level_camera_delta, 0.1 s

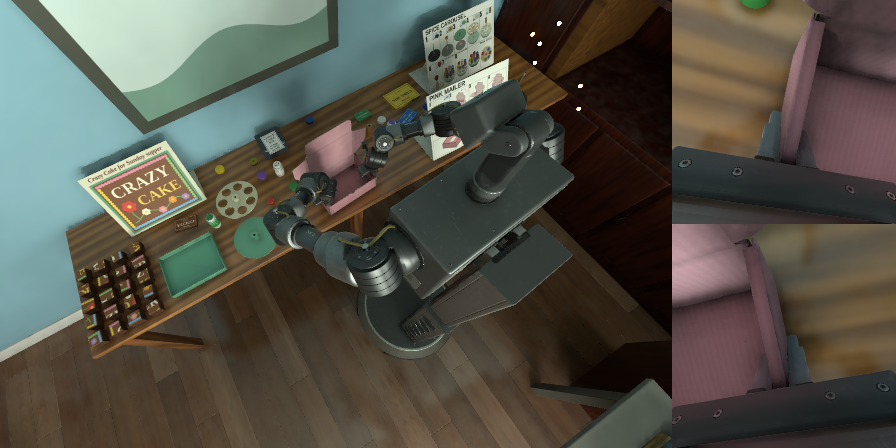R 57 1200 794, -21 93 30, 82 0 57, 10. L -139 1199 656, -21 93 30, 83 1 56, 10. Base. Camera 1219, -5 91 41, 100 6 0

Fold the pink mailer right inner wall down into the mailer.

R498495503494496498520 L498495502496503496520 B500500500
